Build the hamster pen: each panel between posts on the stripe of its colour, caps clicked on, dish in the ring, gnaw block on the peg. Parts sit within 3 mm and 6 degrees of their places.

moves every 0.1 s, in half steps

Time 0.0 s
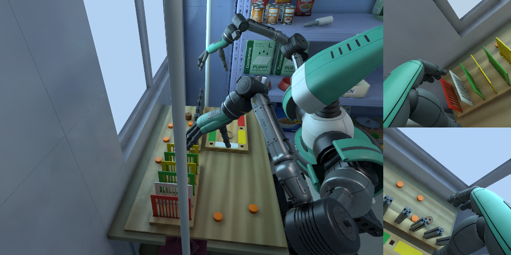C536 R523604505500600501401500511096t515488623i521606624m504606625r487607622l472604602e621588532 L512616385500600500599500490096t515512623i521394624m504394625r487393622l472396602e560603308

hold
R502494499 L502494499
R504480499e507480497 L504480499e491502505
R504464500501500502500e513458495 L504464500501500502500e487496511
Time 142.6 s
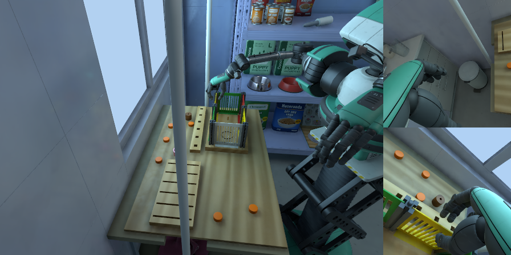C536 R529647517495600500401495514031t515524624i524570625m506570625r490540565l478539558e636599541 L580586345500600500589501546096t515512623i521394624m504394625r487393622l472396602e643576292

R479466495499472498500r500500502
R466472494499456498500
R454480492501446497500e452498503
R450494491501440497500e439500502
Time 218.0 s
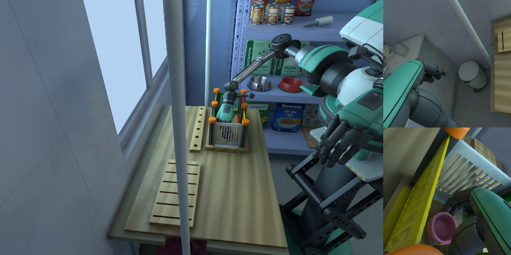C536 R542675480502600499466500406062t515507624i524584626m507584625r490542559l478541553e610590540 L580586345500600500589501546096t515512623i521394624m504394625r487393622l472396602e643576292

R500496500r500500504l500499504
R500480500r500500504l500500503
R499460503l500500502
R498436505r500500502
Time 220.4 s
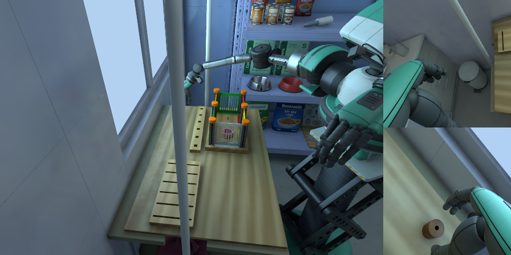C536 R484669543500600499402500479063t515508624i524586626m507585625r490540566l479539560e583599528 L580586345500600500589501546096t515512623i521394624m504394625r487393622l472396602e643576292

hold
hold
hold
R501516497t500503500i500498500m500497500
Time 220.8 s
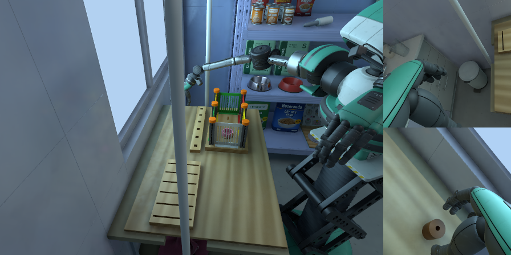C536 R483671543499600500402499481063t515508624i524586626m507585625r490540566l479539560e583599528 L580586345500600500589501546096t515512623i521394624m504394625r487393622l472396602e643576292

R500532496t500505500i500496500m500495500
R501538497i500496500m500495500
R500530500t500504500i500496500
R500518500t500503500i500498500m500498500l500500499
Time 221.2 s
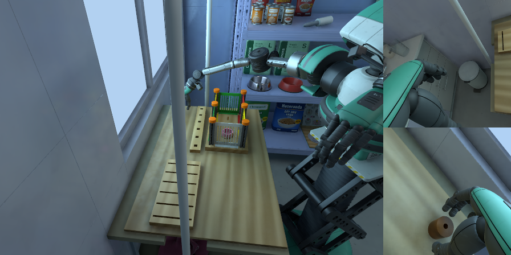C536 R483678542499600500402499481053t515513624i524581626m507580625r490540566l479539560e581602526 L580586345500600500589501546096t515512623i521394624m504394625r487393622l472396602e643576292

Rt500501500i500498500m500499500l500501500
Rt500503500i500498500m500498500
Rt500501500i500499500m499500500
Rt500502500i500497500m500497500
Rt500504500i500495500m500495500
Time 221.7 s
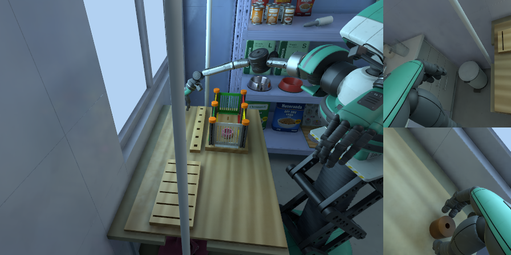C536 R483679542499600500402499481047t515516624i524578626m506577625r490540566l478540560e581603526 L580586345500600500589501546096t515512623i521394624m504394625r487393622l472396602e643576292

Ri500494500
Rt500504500i500494500m500495500
Rt500504500i500494500m500495500
Rt500504500i500494500m500495500
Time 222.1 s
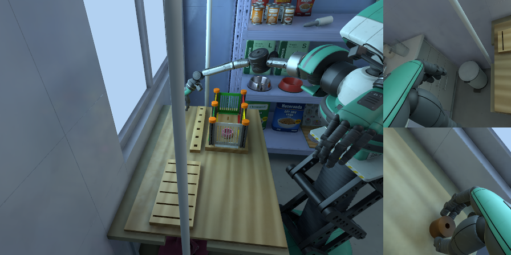C536 R483679542499600500402499481036t515520624i524571626m506571625r490540566l478540560e581603526 L580586345500600500589501546096t515512623i521394624m504394625r487393622l472396602e643576292

Rt500504500i500494500m500495500
Rt500505500i500494500m500495500
Rt500500499i500493500m500495500
Rt500504499i499497499m500499499
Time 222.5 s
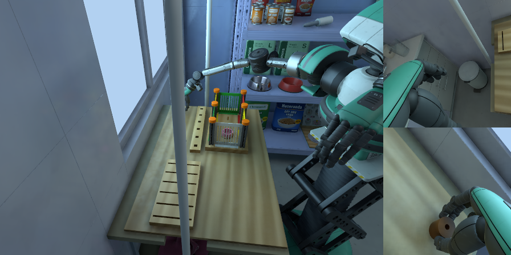C536 R483679542499600500402499481029t515522625i524565626m506567626r490540566l478540560e581603526 L580586345500600500589501546096t515512623i521394624m504394625r487393622l472396602e643576292

Rt501511498i499497498m500497498r500500498l500500498
Rt502517497i499496498m500496498r500500497l501500497
R502496499i499494498m500494498r500500497
R507482497t501515497i499492498m500493498r500500497l501501497
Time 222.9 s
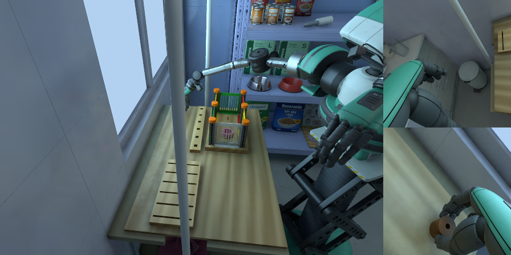C536 R484678542499600500402499481027t515524624i524565625m506567625r490540563l479540557e581602526 L580586345500600500589501546096t515512623i521394624m504394625r487393622l472396602e643576292

R515462494500496500500r500500497
R537438486500490500500r500500497l500500498
R560418477500484500500r500500497l500500498
R576410474500478500500
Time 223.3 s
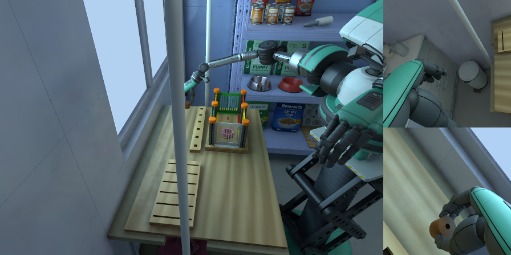C536 R491667539499600500403499475027t515524624i524565625m507567625r490540560l479540554e592595534 L580586345500600500589500546096t515512623i521394624m504394625r487393622l472396602e643576292

R580408470500472500500r500501498l500501498
R582412469499464498500
R584414468499458498500
R588420467499452498500r499501498l500501498e568490515
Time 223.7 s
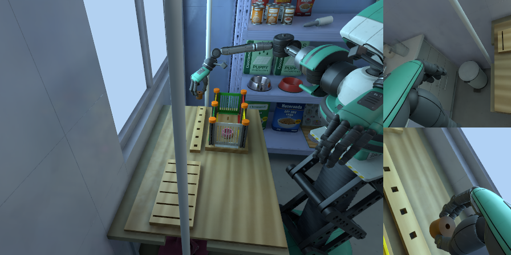C536 R511646531499600501415499448027t515524624i524565625m507567625r490541558l478541552e610589540 L580586345500600500589500546096t515512623i521394624m504394625r487393622l472396602e643576292

R592428465499444498500
R587444465499440496500
R583462466499438496500r500502499
R576484469497438497500
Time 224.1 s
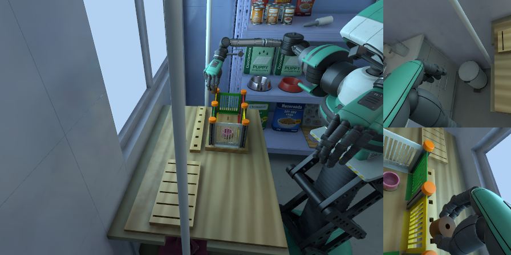C536 R529636523499600501445500417027t515524624i524565625m507567625r490543556l478542551e621588542 L580586345500600500589501546096t515512623i521394624m504394625r487393622l472396602e643576292

R571506473497438497500
R567538475499438498500
R561568475499440498500
R548594480499452498500
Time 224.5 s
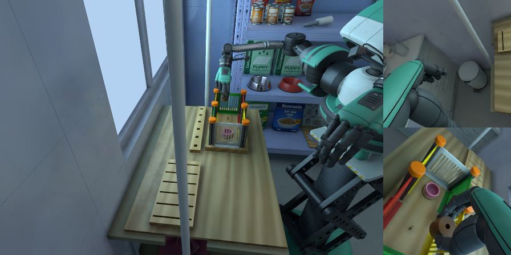C536 R543646517499600501486500401027t515524624i524565625m507567625r490543555l478542551e624588542 L580586345500600500589501546096t515512623i521394624m504394625r487393622l472396602e643576292

R535606485497464499500e483514500
R522592492497478499500
R511564494499488498500
R505532496
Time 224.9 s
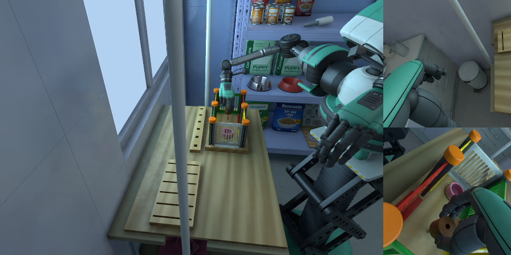C536 R547663515500600500500500400027t515524624i524565625m507567625r490543555l478542551e621590542 L580586345500600500589501546096t515512623i521394624m504394625r487393622l472396602e643576292

R502508499
hold
hold
R500500500
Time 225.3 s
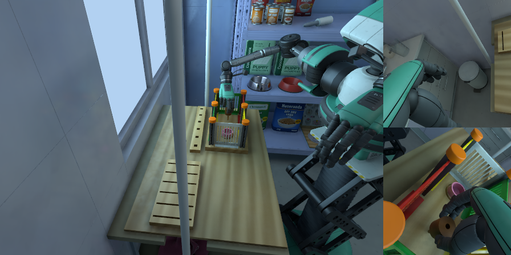C536 R547664515500600500501500400027t515524624i524565625m507567625r490543555l478542551e620590542 L580586345500600500589501546096t515512623i521394624m504394625r487393622l472396602e643576292

R502504499501500502500
R503508497
R503510497501500504500
R503510497
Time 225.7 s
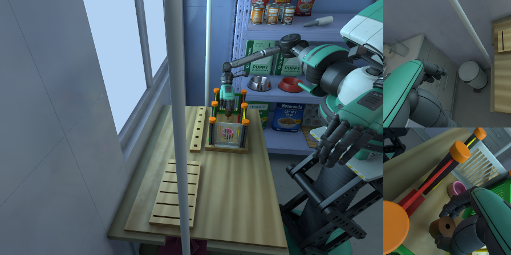C536 R548666515498600501501501400027t515524624i524565625m507567625r490543555l478542551e621590542 L580586345500600500589501546096t515512623i521394624m504394625r487393622l472396602e643576292

R502510499
R500510500
R500510500
R500510500
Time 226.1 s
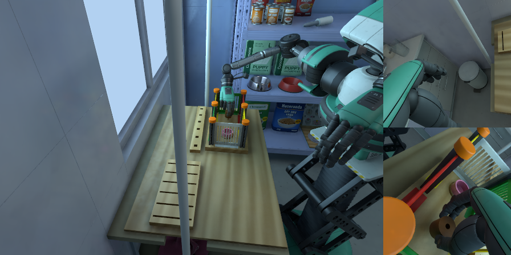C536 R548668515498600501501501400027t515524624i524565625m507567625r490543555l478542551e620590542 L580586345500600500589501546096t515512623i521394624m504394625r487393622l472396602e643576292

R500510500
R500512500
R500512500
R500510500
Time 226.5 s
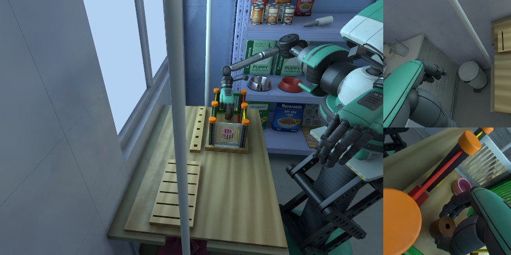C536 R548671515498600501501501400027t515524624i524565625m507567625r490543555l478542551e619590542 L580586345500600500589501546096t515512623i521394624m504394625r487393622l472396602e643576292

R500510500
R501510502
R503510501
R502510499
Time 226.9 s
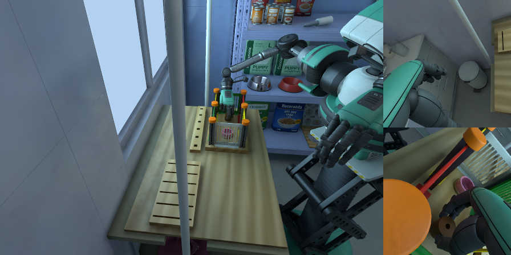C536 R548673515498600501501501400027t515524624i524565625m507567625r490543555l478542551e619590541 L580586345500600500589501546096t515512623i521394624m504394625r487393622l472396602e643576292

Rt502515496
hold
R500502500
hold
Rt502511498i499495499m499494498
R500498500t501504500i500498500m500498500
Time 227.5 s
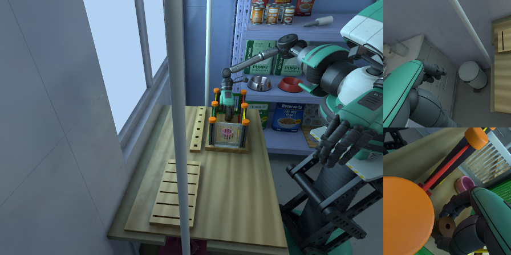C536 R548674515498600501501501400027t515524624i524565625m506567625r490543555l478542551e618591541 L580586345500600500589501546096t515512623i521394624m504394625r487393622l472396602e643576292

R500496500t500499500i500501500m500501500
Rt500499500i500501500
Rt500499500i500502500m500502500
Rt500498500i500502500m500503500
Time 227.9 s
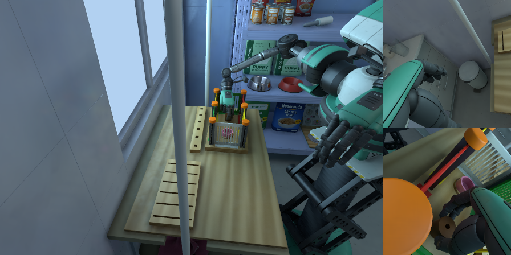C536 R548673515498600501501501400031t515522625i524567626m506569625r490543555l478542551e618590541 L580586345500600500589501546096t515512623i521394624m504394625r487393622l472396602e643576292

Rt500495500i500507500m500506500r500499501l500499501
Rt500492500i500511500m500509500r500499502
Rt500495500i499509500r500499505l501498505
Rr500499504l501499504
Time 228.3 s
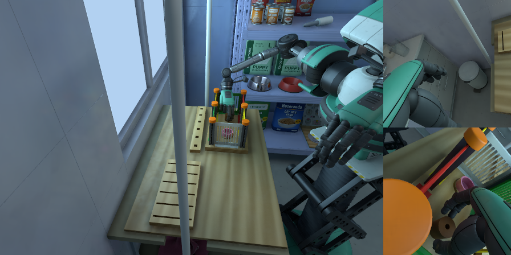C536 R548673515498600501501501400047t515515625i524577626m506577626r490542558l478541553e619590541 L580586345500600500589501546096t515512623i521394624m504394625r487393622l472396602e643576292

Rr500498506l501499506
R500490500r500499505
R500476500r500499505l500499503
R500452500r500500502
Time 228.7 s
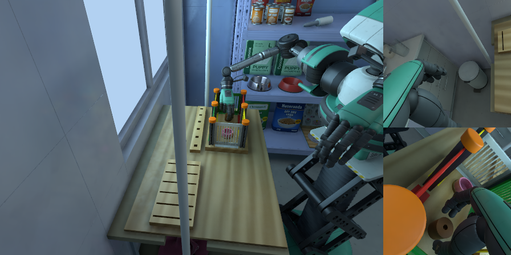C536 R548671515498600501501501400048t515515625i524578626m506579626r490540565l479539559e619590542 L580586345500600500589501546096t515512623i521394624m504394625r487393622l472396602e643576292

R500424500r500500501l500500501
R500404500
R501394502
R501390502
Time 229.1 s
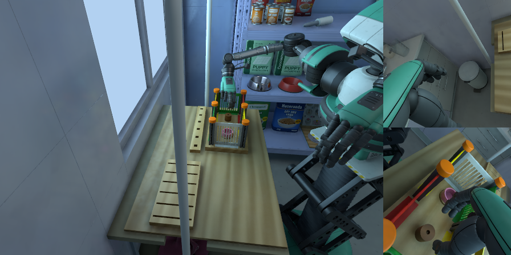C536 R548652515498600501501501400048t515515625i524578626m506579626r490540566l478539559e625588542 L580586345500600500589501546096t515512623i521394624m504394625r487393622l472396602e643576292

R500388500
R505390502e506504500
R515392505
R537406514
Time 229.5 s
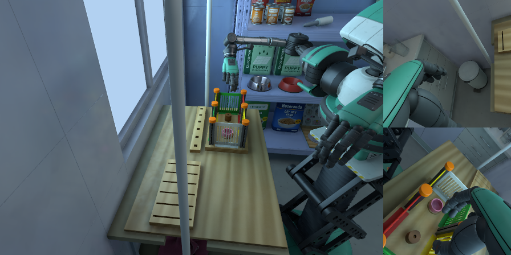C536 R549628515498600500501501400048t515515625i524578626m506579626r490540566l478539559e627588542 L580586345500600500589500546096t515512623i521394624m504394625r487393622l472396602e643576292

R563426521
R571452524
R561474520
R537490512
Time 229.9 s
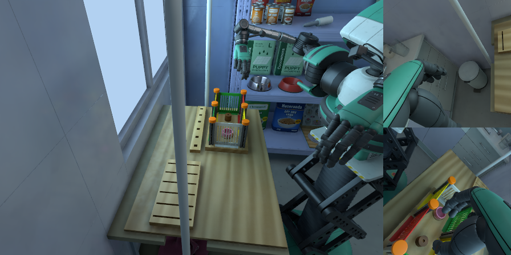C536 R563616519498600500501500400048t515515625i524578626m506579626r490540566l478539559e638588541 L580586345499600500589501546096t515512623i521394624m504394625r487393622l472396602e643576292

R512498504
R500500500
hold
hold
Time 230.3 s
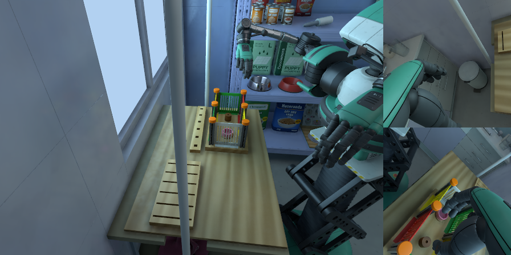C536 R565616520498600500501500400048t515515625i524578626m506579626r490540566l478539559e640588540 L580586345500600500589500546096t515512623i521394624m504394625r487393622l472396602e643576292

hold
hold
hold
hold
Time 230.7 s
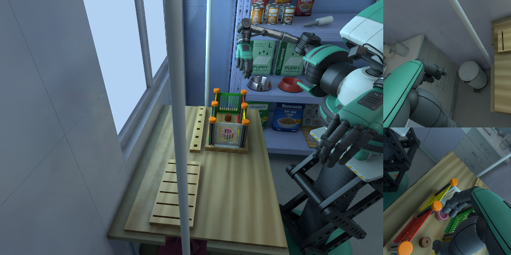C536 R565616520498600500501500400048t515515625i524578626m506579626r490540566l478539559e640588540 L580586345500600500589501546096t515512623i521394624m504394625r487393622l472396602e643576292

hold
hold
hold
hold
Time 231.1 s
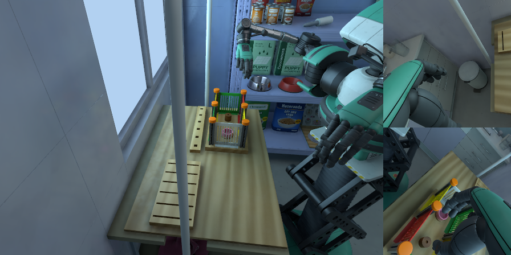C536 R565616520498600500501500400048t515515625i524578626m506579626r490540566l478539559e640588540 L580586345500600500589501546096t515512623i521394624m504394625r487393622l472396602e643576292

hold
hold
hold
hold
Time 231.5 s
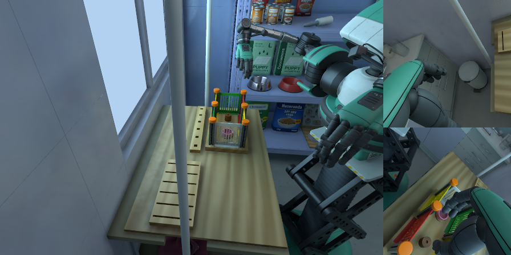C536 R565616520498600500501500400048t515515625i524578626m506579626r490540566l478539559e640588540 L580586345500600500589501546096t515512623i521394624m504394625r487393622l472396602e643576292

done
